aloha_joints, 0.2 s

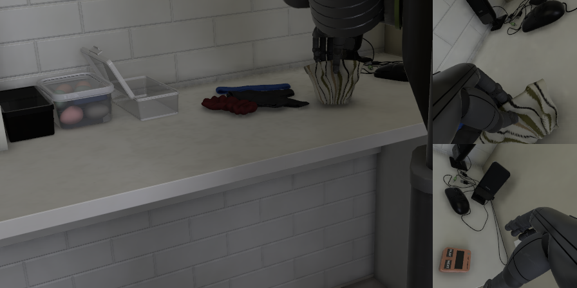R joints 126 6 -113 82 -88 67 -104, 570 51 250, 0 0 -100, 100 0 0, 81, tips 13 -10 103, 18 89 104, 3 90 105, -11 90 102, -24 88 86. L joints -49 129 30 111 61 -44 84, 549 301 80, 1 0 -100, -98 -22 -1, 0, tips 12 -30 105, 19 -42 105, 3 -41 105, -10 -38 103, -24 -40 92. Torso joints 581. Camera -746 91 374, 88 34 -33, 33 -94 -6
[-0.862, 2.253, 0.518, 1.935, 1.059, -0.766, 1.473, 0.00, 0.012, -0.030, 0.105, 0.019, -0.042, 0.105, 0.003, -0.041, 0.105, -0.010, -0.038, 0.103, -0.024, -0.040, 0.092, 2.197, 0.105, -1.973, 1.430, -1.532, 1.167, -1.822, 1.00, 0.013, -0.010, 0.103, 0.018, 0.089, 0.104, 0.003, 0.090, 0.105, -0.011, 0.090, 0.102, -0.024, 0.088, 0.086, 0.581]

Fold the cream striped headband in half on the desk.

[-0.678, 2.170, 0.488, 2.185, 1.067, -0.920, 1.523, 0.00, 0.014, -0.045, 0.100, 0.017, -0.032, 0.101, 0.003, -0.038, 0.104, -0.010, -0.039, 0.103, -0.023, -0.040, 0.092, 2.196, 0.104, -1.974, 1.428, -1.533, 1.166, -1.822, 1.00, 0.013, -0.010, 0.103, 0.018, 0.089, 0.104, 0.003, 0.090, 0.105, -0.011, 0.090, 0.102, -0.024, 0.088, 0.086, 0.581]
